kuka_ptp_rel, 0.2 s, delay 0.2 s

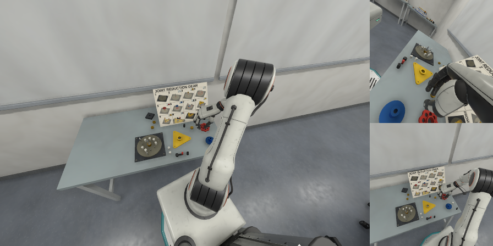R joints 51 27 110 -115 -79 66, 434 -249 104, 4 7 -100, 51 86 8, 21, tips 21 45 177, 34 88 178, 9 87 178, -14 57 94, -30 55 84. Torso joints 542. Camera 9 119 804, 56 -30 -77, -47 -88 0

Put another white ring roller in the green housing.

PTP_REL {A1 5.40, A2 0.98, A3 0.53, A4 0.70, A5 2.73, A6 -1.03}
